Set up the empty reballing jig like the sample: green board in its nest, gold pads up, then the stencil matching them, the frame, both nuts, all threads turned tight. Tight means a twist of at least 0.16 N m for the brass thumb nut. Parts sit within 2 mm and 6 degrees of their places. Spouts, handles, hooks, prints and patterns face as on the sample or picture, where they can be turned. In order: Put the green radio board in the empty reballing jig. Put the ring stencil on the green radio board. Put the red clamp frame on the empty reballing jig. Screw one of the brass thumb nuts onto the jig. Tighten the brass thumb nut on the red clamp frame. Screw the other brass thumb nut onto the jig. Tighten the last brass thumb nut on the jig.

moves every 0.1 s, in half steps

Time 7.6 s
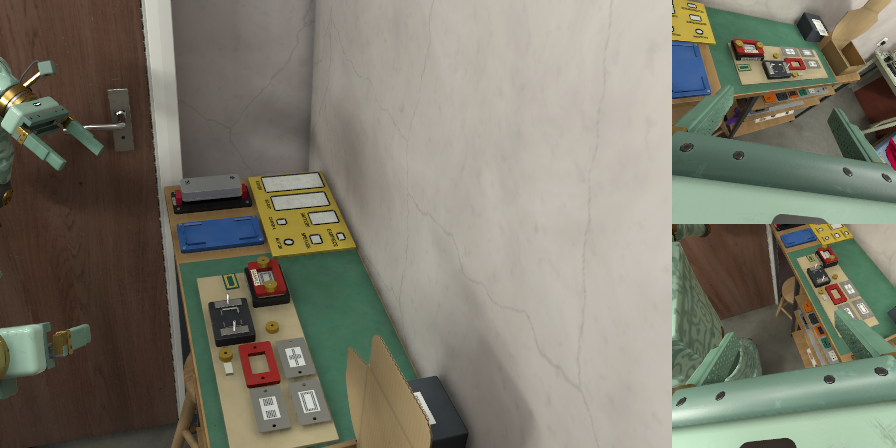C536 R427664408506559581598483505110e416698335 L403683539579549462472473408110e341725575

hold
B501499499
B505497497
B510494495
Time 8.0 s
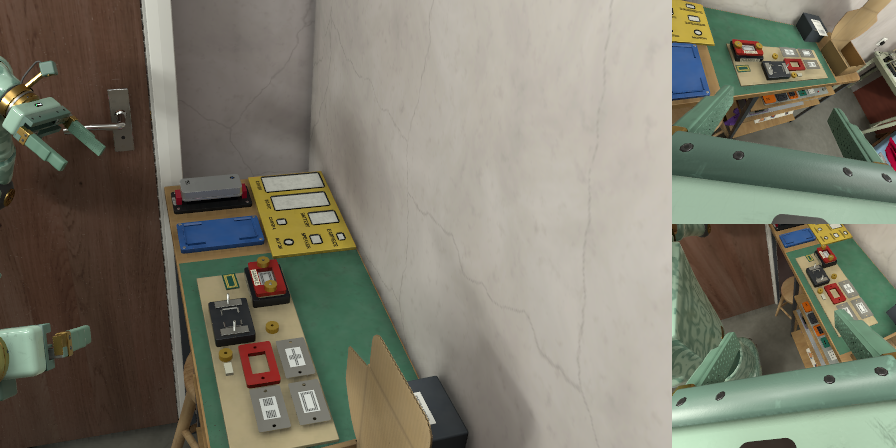C536 R428664407507559580598483504110e417698334 L405683538579548462472473408110e342725574

L503500499 B514490493
B518487491
B522485488
R498498499 B525483487
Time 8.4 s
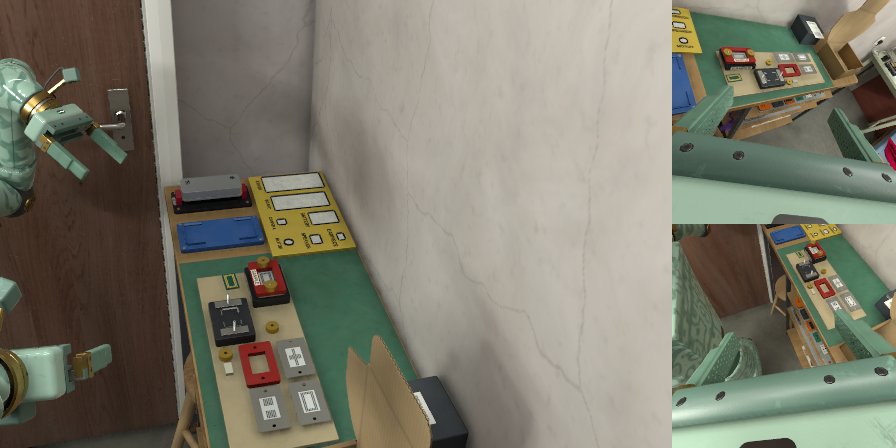C536 R436664399509559580599483501110e422698328 L417683531577549459469473409110e354725570

B526481486
B527481486
B528481485
B527482485
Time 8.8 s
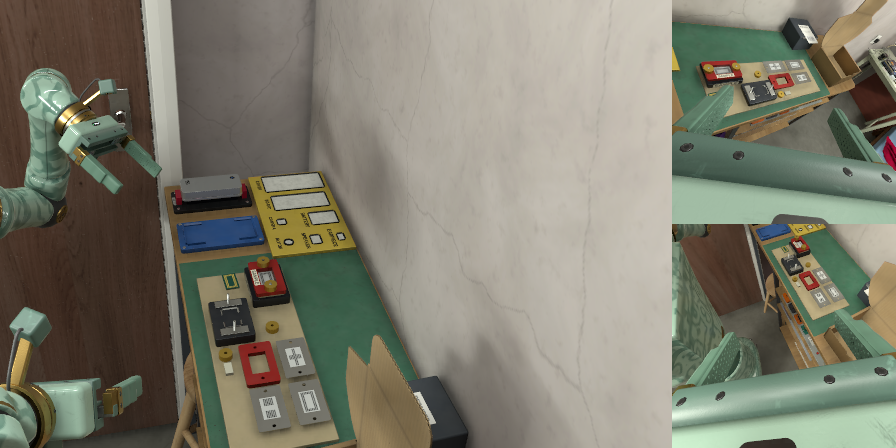C536 R447664388512559580599483497110e430698318 L433683521576549456465473410110e372725563

B525482486
B523484488
B520486490
B516489492
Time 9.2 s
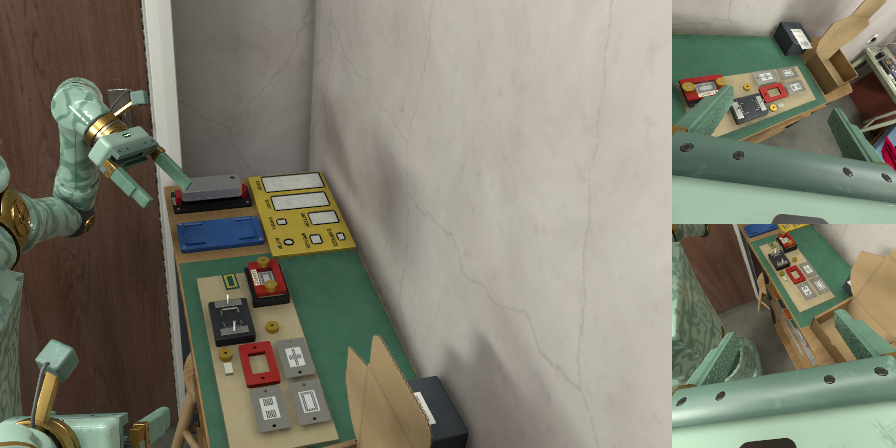C536 R455664380515559579598483494110e436698309 L445683513574549454462473411110e387725556

B511492494
B506496496
hold
hold
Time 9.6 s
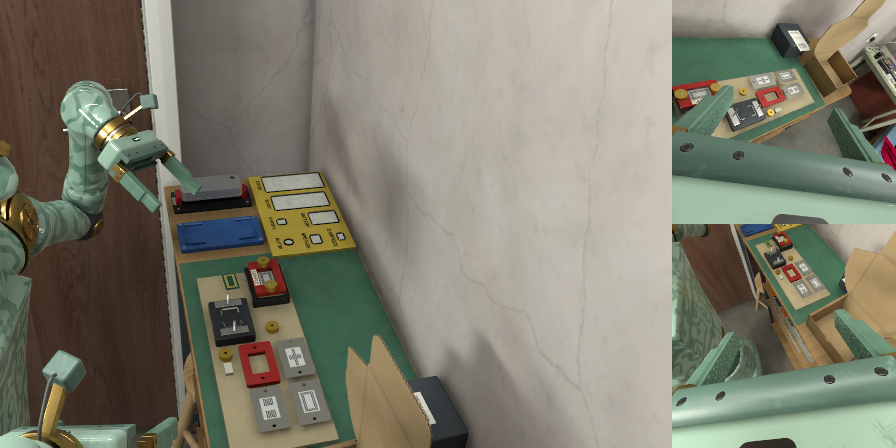C536 R457664377516559579598483493110e438698306 L450683510574549453461473412110e392725553

hold
hold
L503508502503504499460
L505520508504510500460
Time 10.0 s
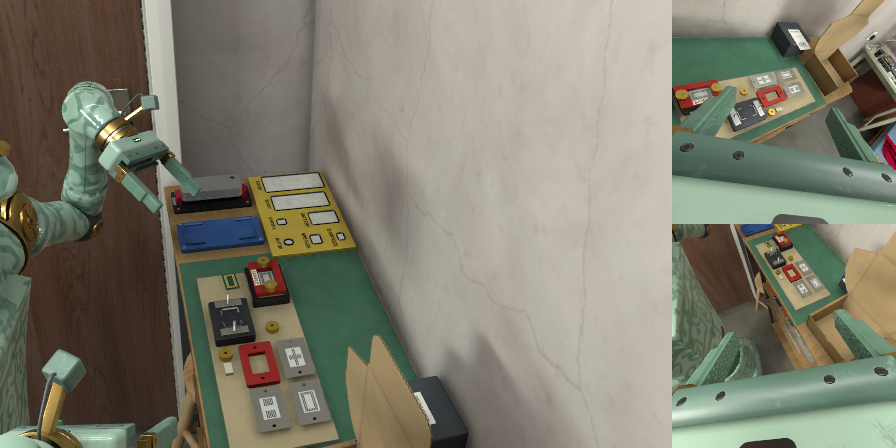C536 R457664377516559579598483493110e438698306 L450685511573549452459474412089e391725553

L510538515507516500460
L516552521512524500460
L521562524514528499468
L521568527516530500500
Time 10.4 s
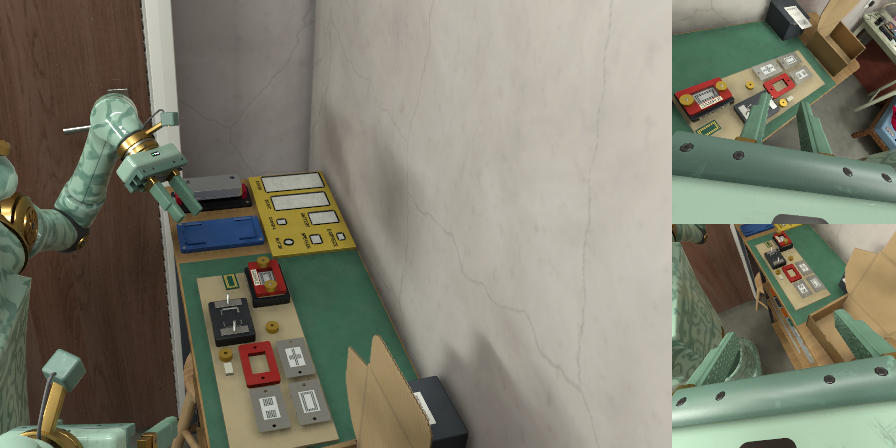C536 R457664377516559579598483493110e438698306 L454696515563553444444482419032e385730550

L521570527516532500500
L520568528516532500500
L520568528516530500500e486488508
L520568528516530500500
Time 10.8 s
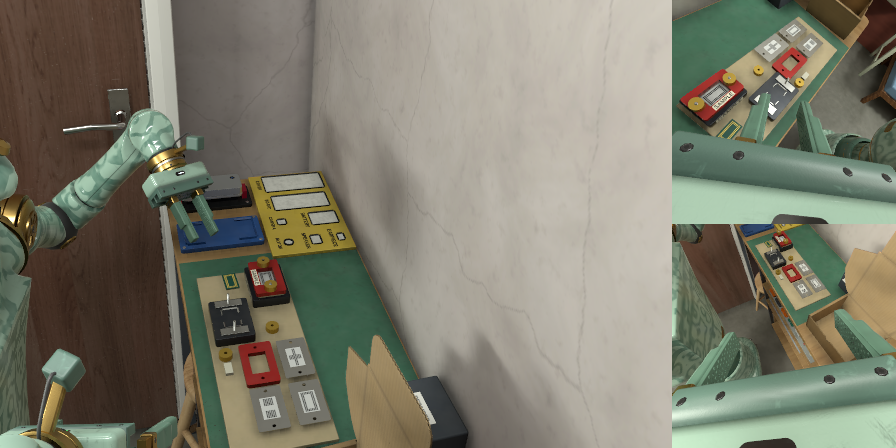C536 R457664377516559579598483493110e438698306 L458709520550559437428489431032e380729551

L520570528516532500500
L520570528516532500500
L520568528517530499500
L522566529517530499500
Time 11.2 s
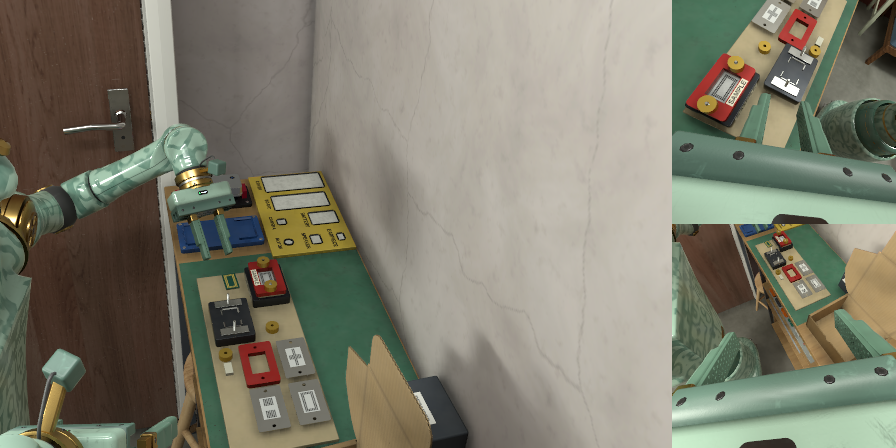C536 R457664377516559579598483493110e438698306 L463726527533568434412496452032e380722555

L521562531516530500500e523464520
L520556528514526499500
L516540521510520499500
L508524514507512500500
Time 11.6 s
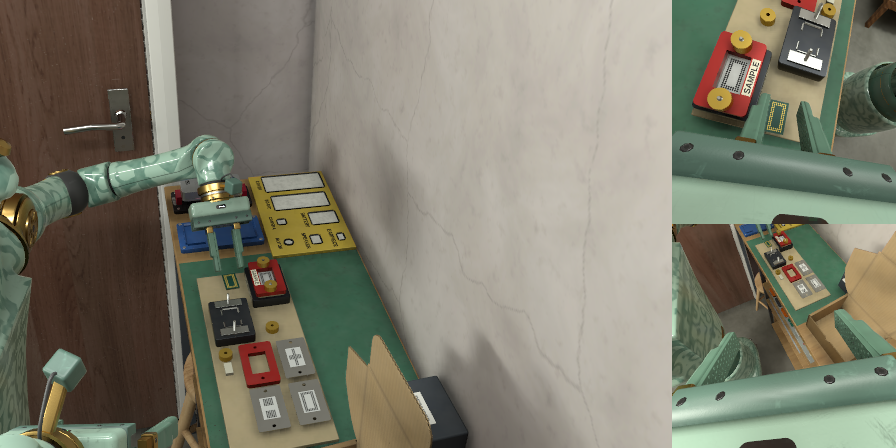C536 R457664377516559579598483493110e438698306 L467737532521573435405499468032e385715559

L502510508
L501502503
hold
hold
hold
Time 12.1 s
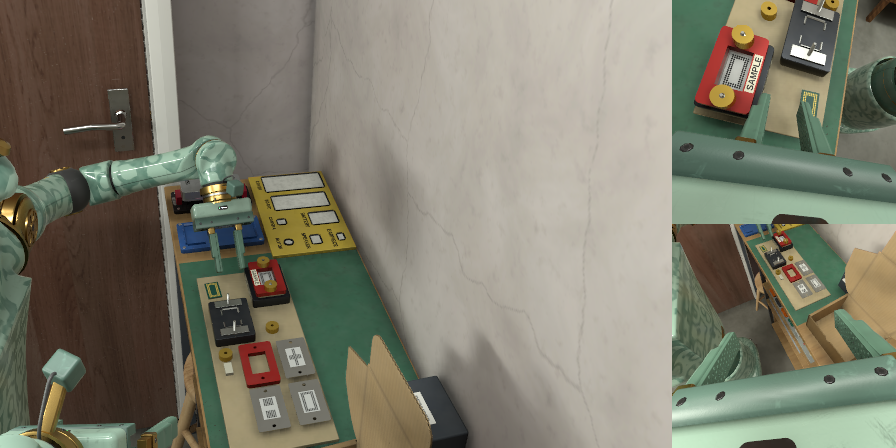C536 R457664377516559579598483493110e438698306 L467738533521574436405500469032e386714559

hold
L492500493
L484500484
L472500472500502500500
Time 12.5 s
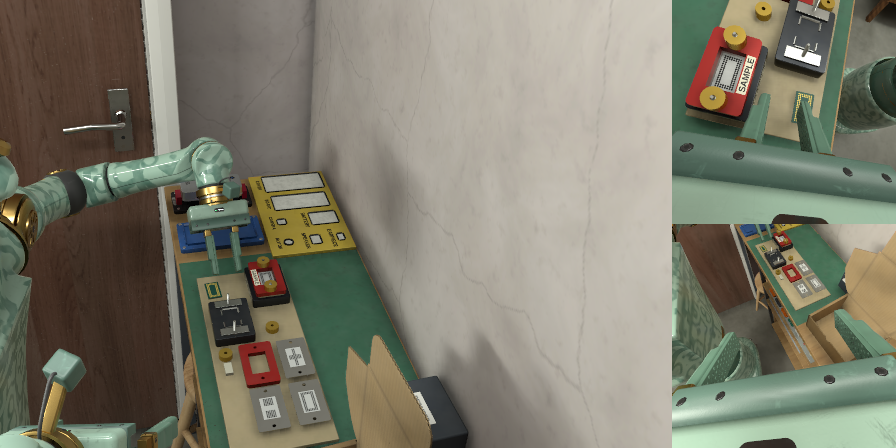C536 R457664377516559579598483493110e438698306 L465738531521574436405500469032e384715559

L467504466
L471508471502500501500
L481510482
L491508492
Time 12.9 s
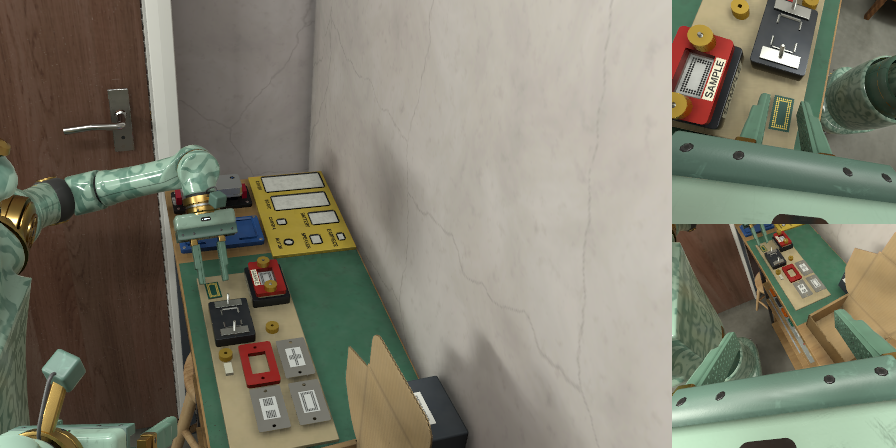C536 R457664377516559579598483493110e438698306 L460740526520575437405500469032e379718557

hold
hold
hold
L499508497500502500500
L499520497
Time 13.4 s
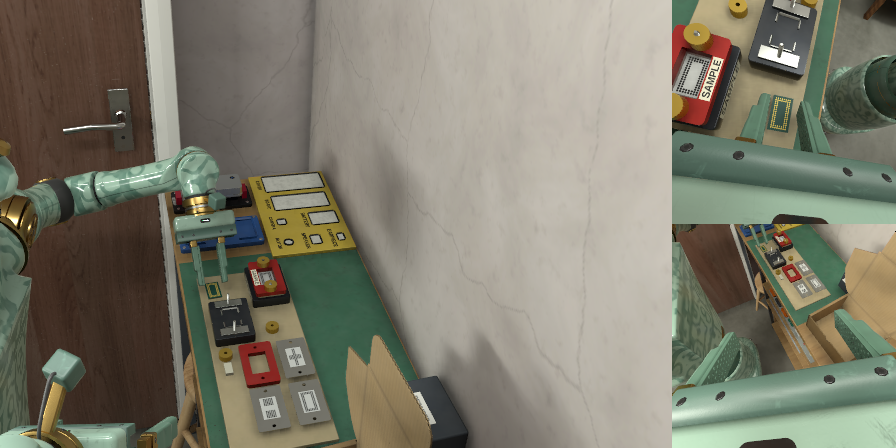C536 R457664377516559579598483493110e438698306 L460741525520575436405500470032e379719557

L498522499
L498516499
L500508500503500499500
hold
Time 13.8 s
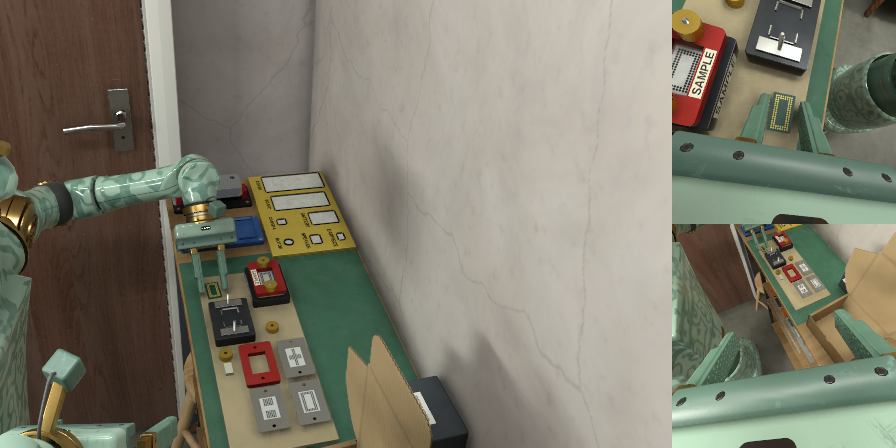C536 R457664377516559579598483493110e438698306 L460744525520575437405500470032e378720556

hold
hold
L500500500500500500490
hold
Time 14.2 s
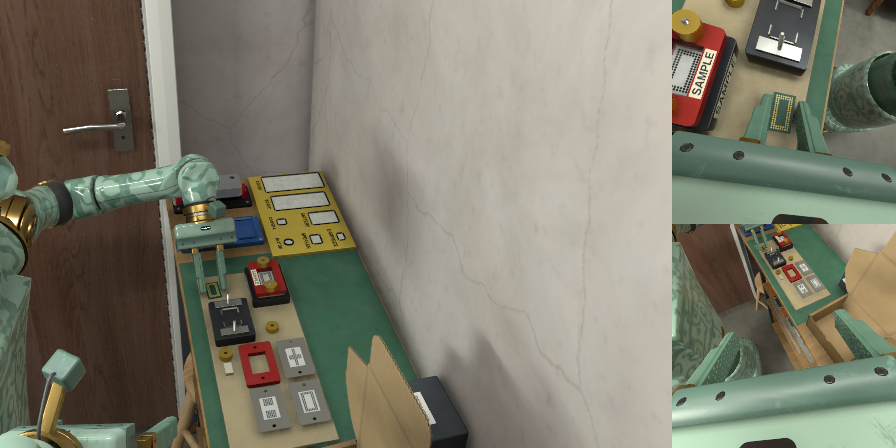C536 R457664377516559579598483493110e438698306 L460744525520575437405500470025e378720556

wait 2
L500496500500500500496
L500486500
L504468493
L509450480500502500500e522490506
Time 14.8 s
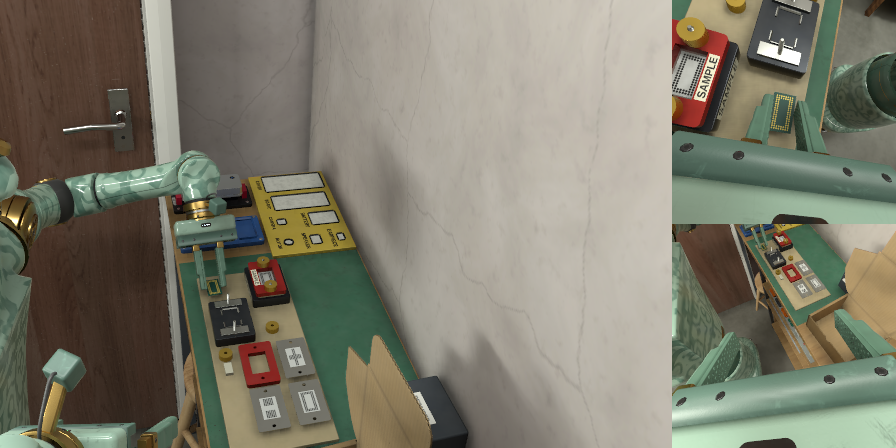C536 R457664377516559579598483493110e438698306 L460743525520575437405500470025e379719557

L516434465
L520422454498502499500
L523418449498502499500
L525418445498504499500e560472508
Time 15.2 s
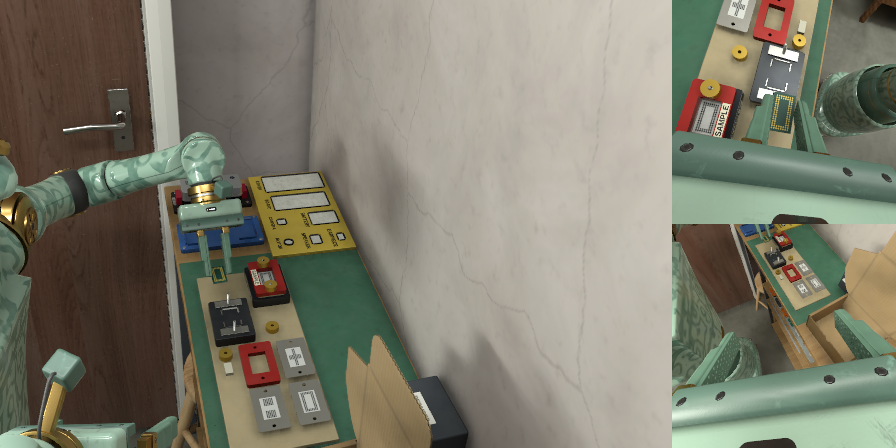C536 R457664377516559579598483493110e438698306 L464728517519575437404500471025e388714560

L526454444
L525514445498502499500
L521558457498502499500
L515572471
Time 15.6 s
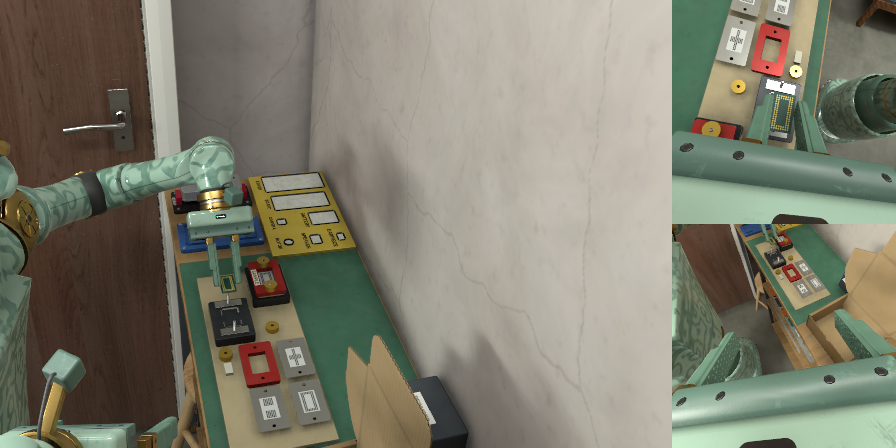C536 R457664377516559579598483493110e438698306 L469726505517575436404500474025e397715558

L508564482500502500500
L504544489
L501524494
hold
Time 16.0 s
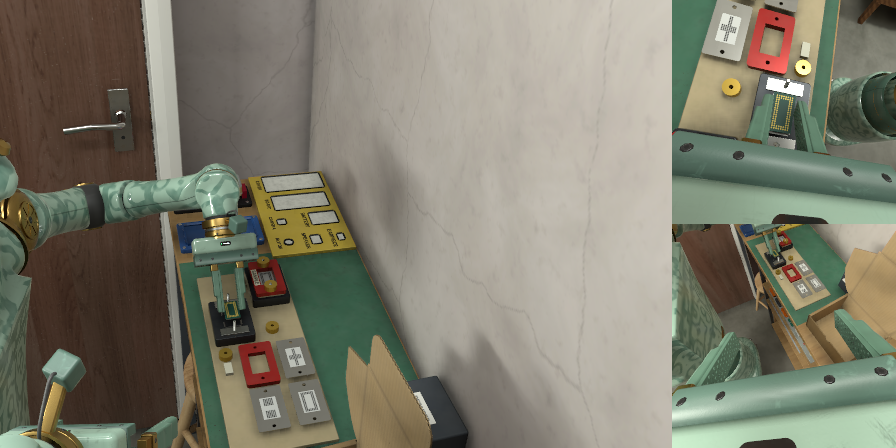C536 R457664377516559579598483493110e438698306 L471736502517575436403500475025e396720556

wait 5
L499498502
hold
hold
hold
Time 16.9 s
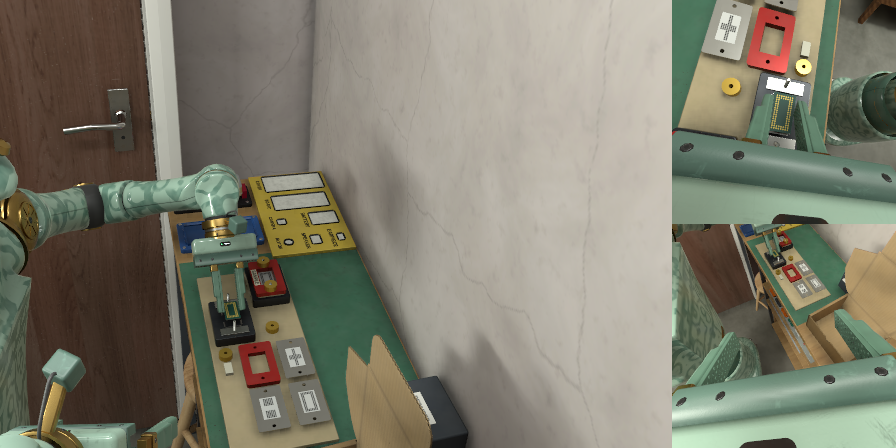C536 R457664377516559579598483493110e438698306 L471736502517575436403500475025e396720556

L498508499e499512495
L498516499
L498518499
L500516500501500498500
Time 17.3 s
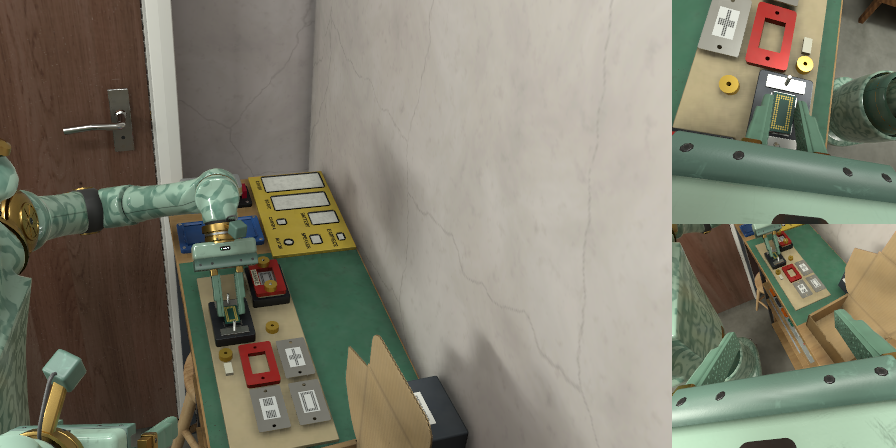C536 R457664377516559579598483493110e438698306 L471739502517575436403500475025e395722555

hold
hold
hold
L500500500500500500530
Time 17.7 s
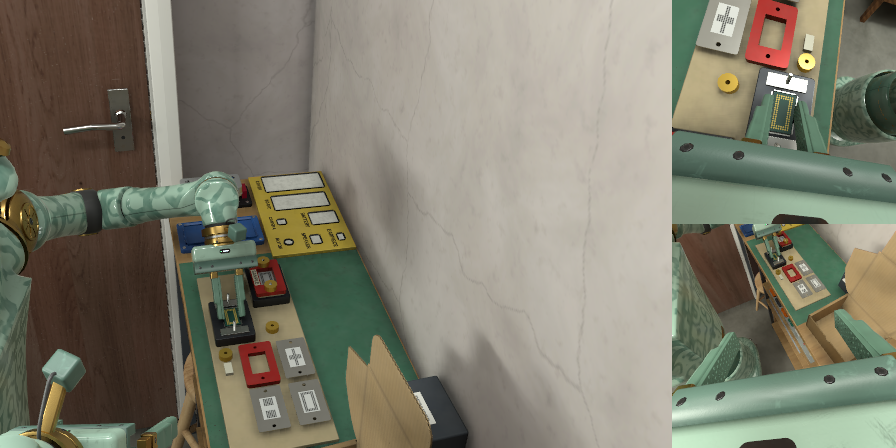C536 R457664377516559579598483493110e438698306 L471740502517575436403500475025e395722555

hold
hold
hold
L497494498
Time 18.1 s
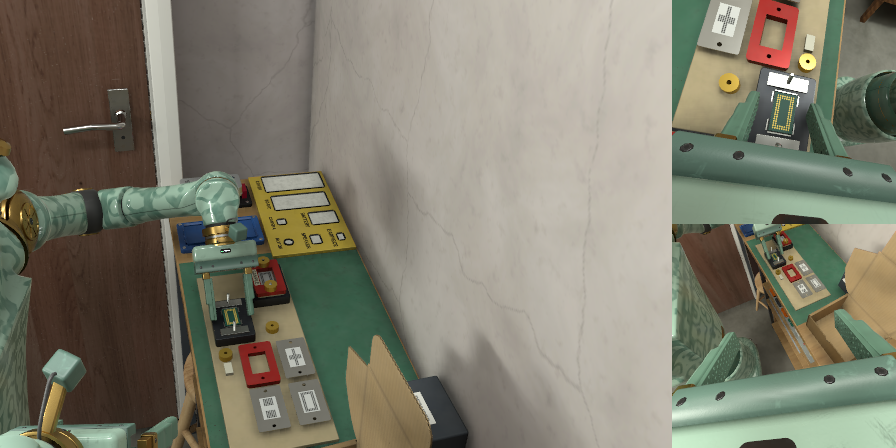C536 R457664377516559579598483493110e438698306 L471740502517575436403500475055e395722555

L497484498
L507466492
L519450479498500499500
L537458461
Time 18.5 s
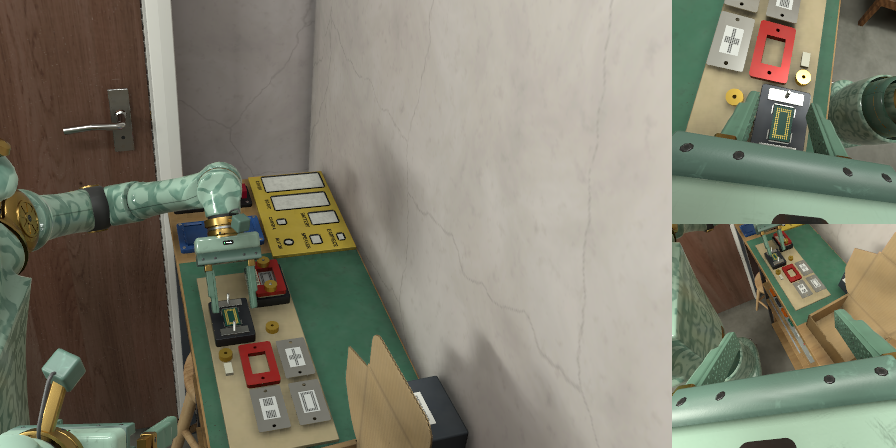C536 R457664377516559579598483493110e438698306 L472734500517575436403500475055e399720555

L556484440497500501500
L569504427e585528450
L571512423497500498500
L571514423
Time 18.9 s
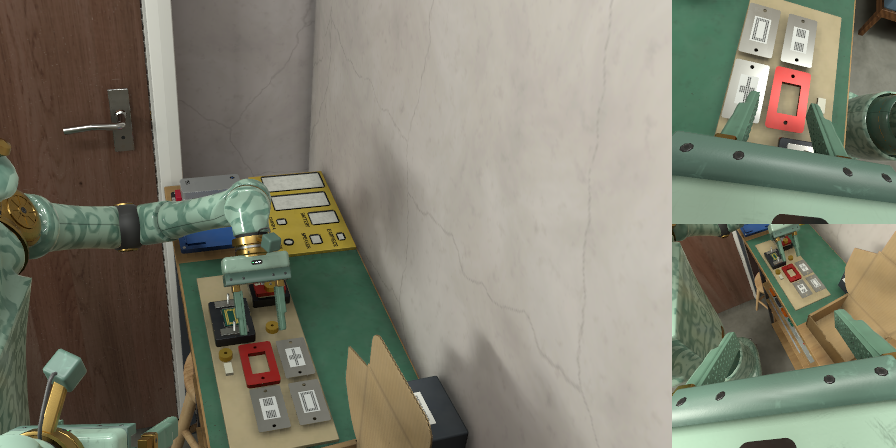C536 R457664377516559579598483493110e438698306 L488733484517574434403500475055e416724546

L571514423497498498500
L569516427
L560518433498500499500
L547518449498500499500
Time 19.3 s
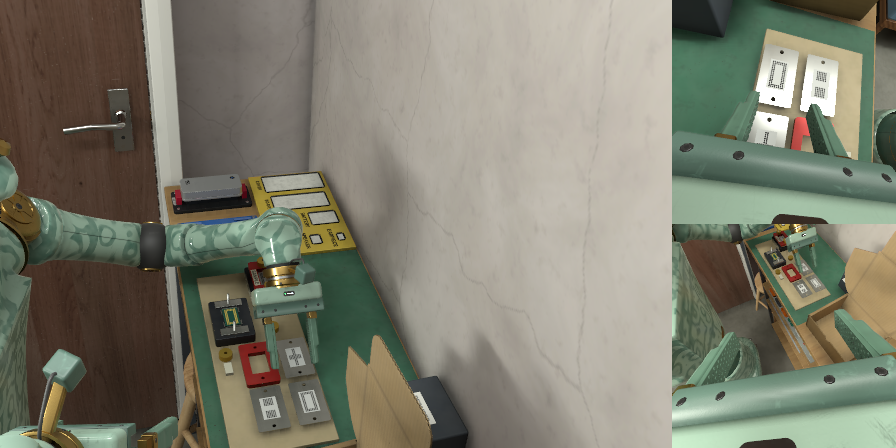C536 R457664377516559579598483493110e438698306 L500736471517573434403500475055e430726534

L531516467
L515512483e509512477
L504506493
hold
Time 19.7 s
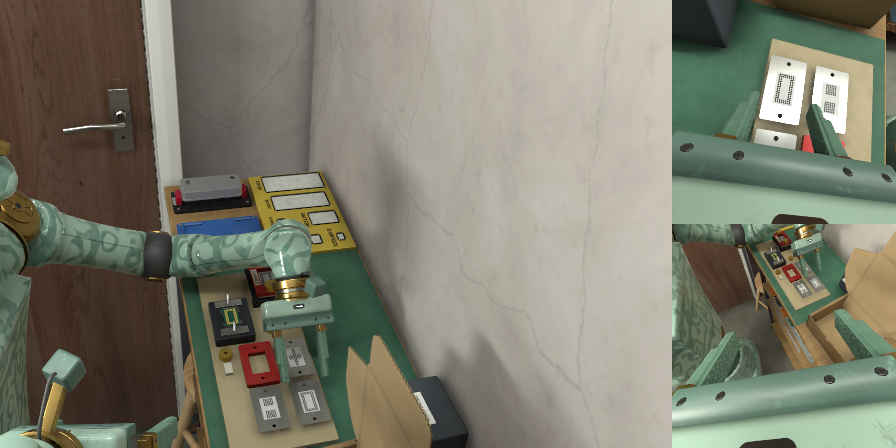C536 R457664377516559579598483493110e438698306 L504739466517572433403500475055e434727529

hold
L499510502
L501520503
L499522502
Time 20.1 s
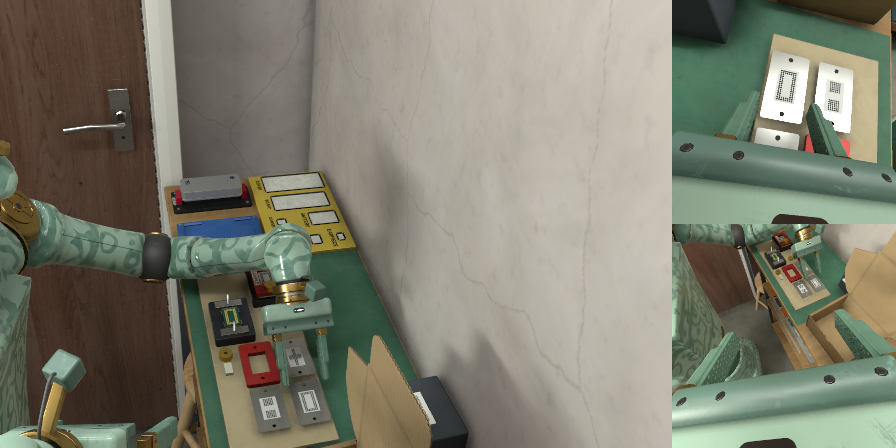C536 R457664377516559579598483493110e438698306 L505742467518572433403500475055e433728529

L499516502
L497510501
L498502499500498500500
L500498500
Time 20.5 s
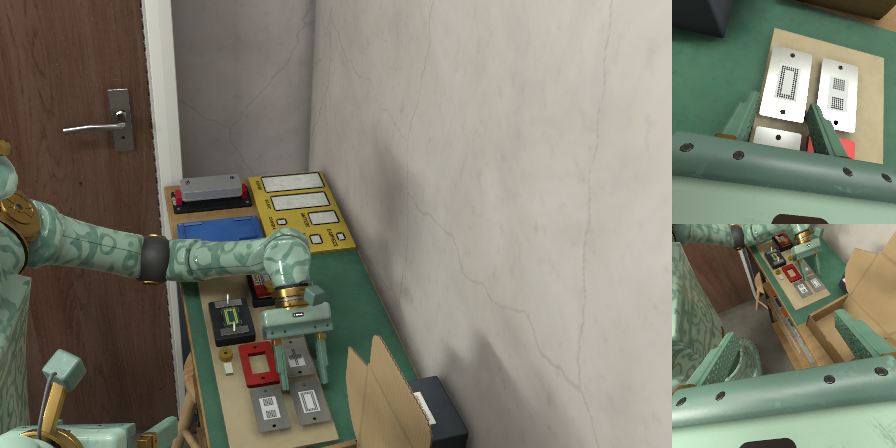C536 R457664377516559579598483493110e438698306 L504744466518572433403500474055e432729529

hold
L500500500500500500497
L498500499500500500496
hold
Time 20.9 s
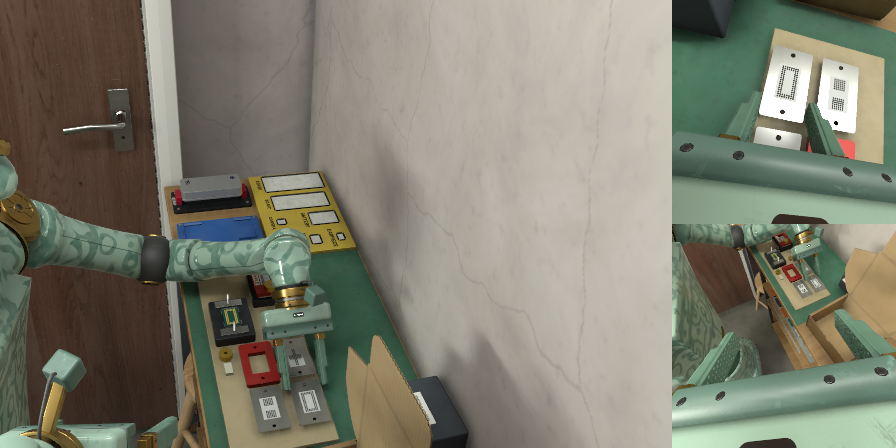C536 R457664377516559579598483493110e438698306 L505744466518572433404500474051e432729529

L499498502500500500497
L499496502
L499488502
L495480504
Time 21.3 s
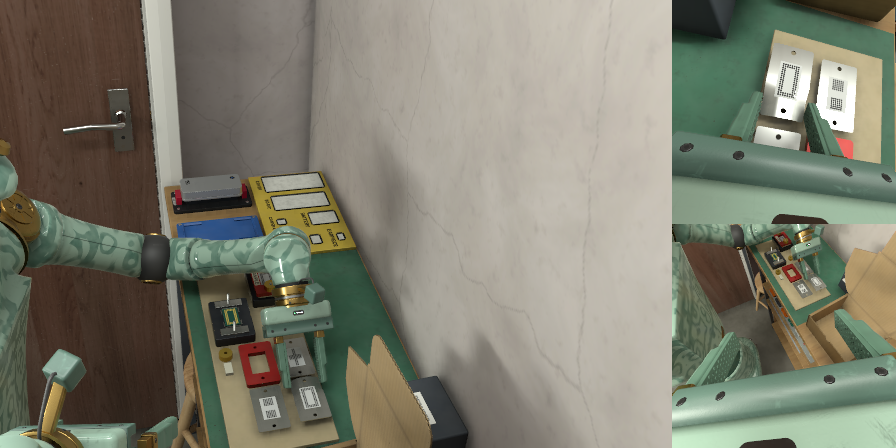C536 R457664377516559579598483493110e438698306 L504742467518572433404500474049e432729529

L480476523
L462476545
L449478563
L443476569e446492552
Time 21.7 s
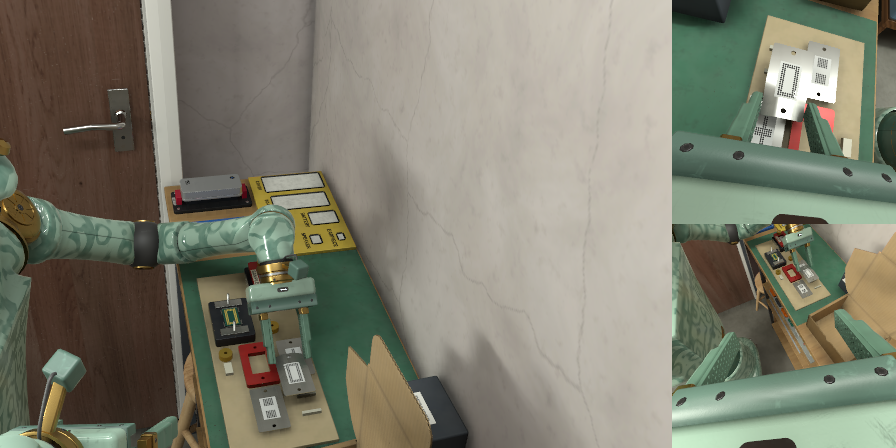C536 R457664377516559579598483493110e438698306 L496737477518572433404500473049e426727537

L442478570500502500500e442490551
L442478570e440484550
L442478570e438480549
L442478570e435476547
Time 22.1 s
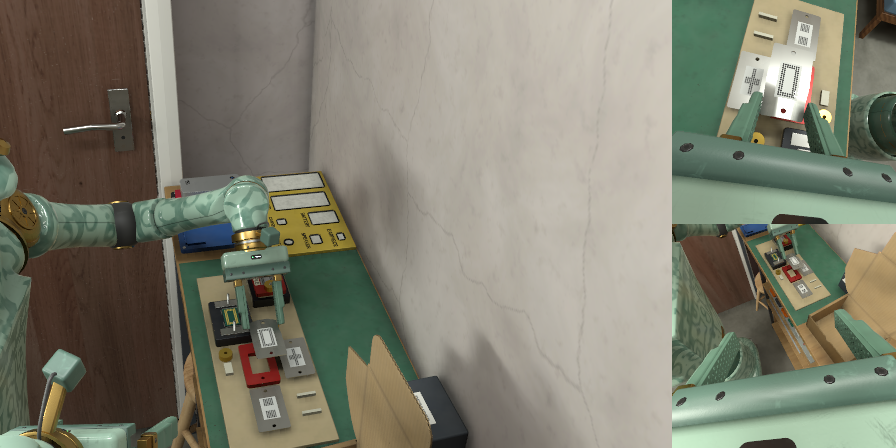C536 R457664377516559579598483493110e438698306 L486733490518572433403500474049e413724547

L440480569e432474544
L440482569e430472540
L444492567e431472534
L450502561e436476525
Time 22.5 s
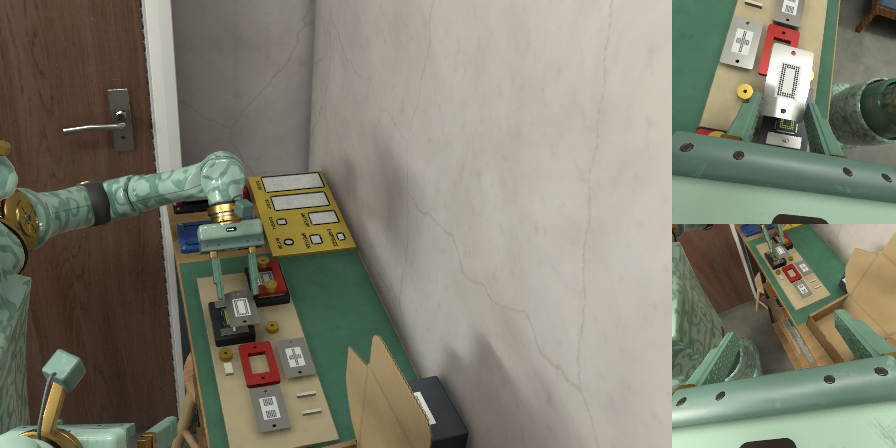C536 R457664377516559579598483493110e438698306 L472730506518572433403500474049e399718556

L465508544
L478510526
L490508513
hold
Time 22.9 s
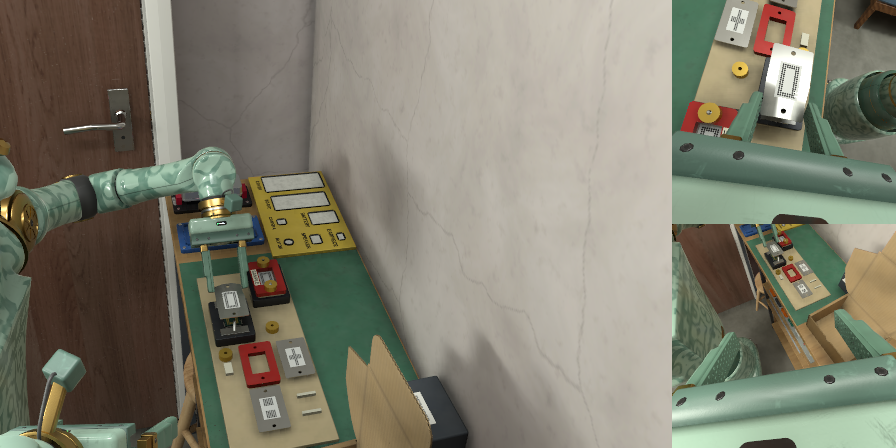C536 R457664377516559579598483493110e438698306 L468732511518572433403500474049e391717558

hold
hold
L498506499
L498514499
L498520499
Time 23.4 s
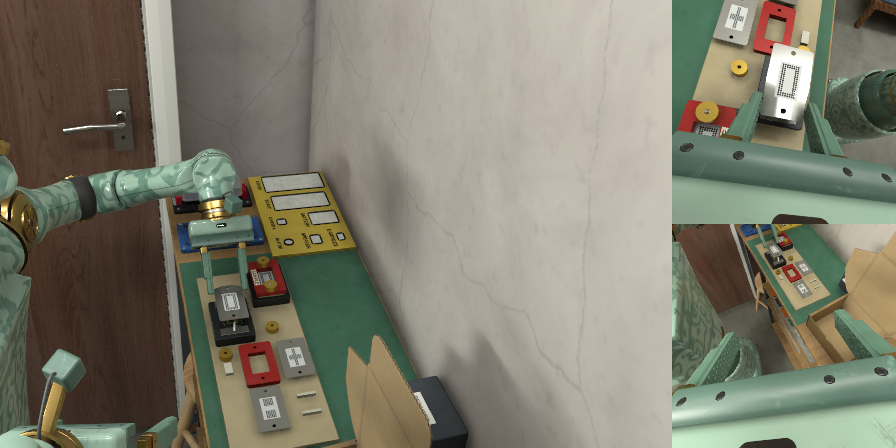C536 R457664377516559579598483493110e438698306 L468733511518572433403500474049e391717558

L500522500500498500500
L500522500
L500520500
L498518499
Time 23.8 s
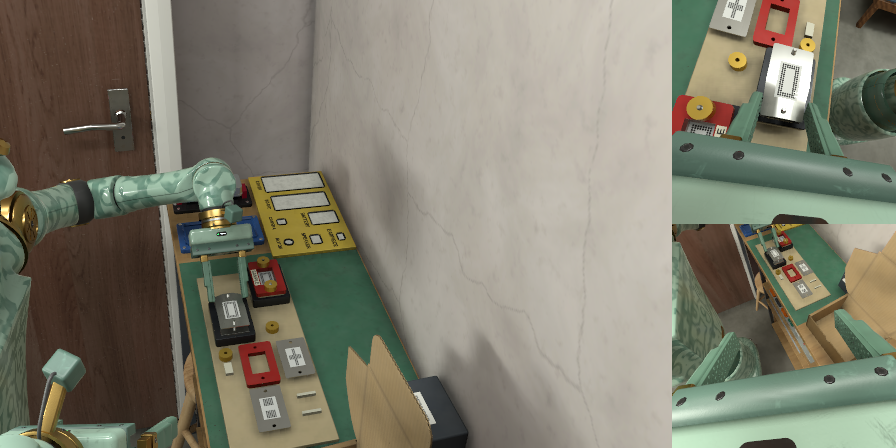C536 R457664377516559579598483493110e438698306 L468738511518572433404500474049e390719557

L498514499
hold
L500506500
hold
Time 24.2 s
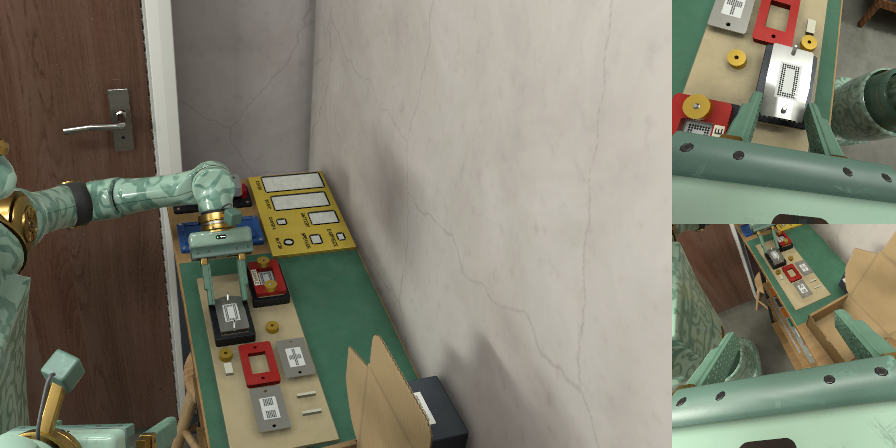C536 R457664377516559579598483493110e438698306 L468739511519572433404501474049e389719557

hold
L500506500501500503513
hold
L500502500500500500500
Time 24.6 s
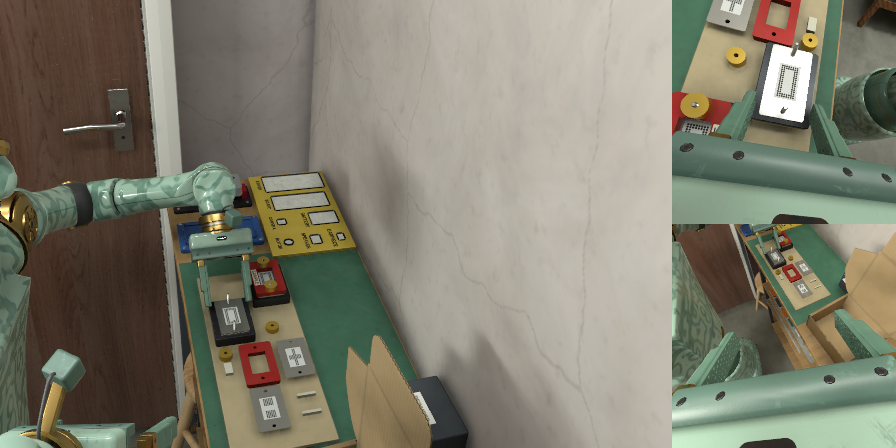C536 R457664377516559579598483493110e438698306 L468740511518572433404500474062e389720557

hold
L498494499
L498486499
L503476488
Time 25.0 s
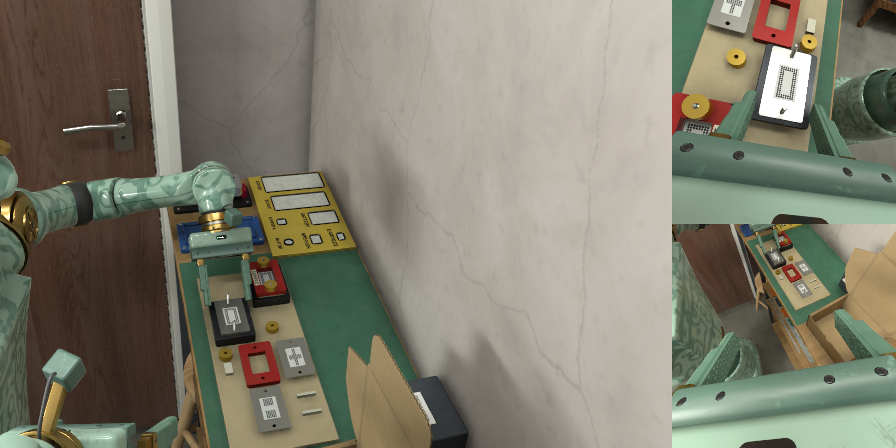C536 R457664377516559579598483493110e438698306 L468739511518572433404500474062e389719557

L510474467
L519482444e540516487
L527492423502502501500e554528476
L530500411e562532469
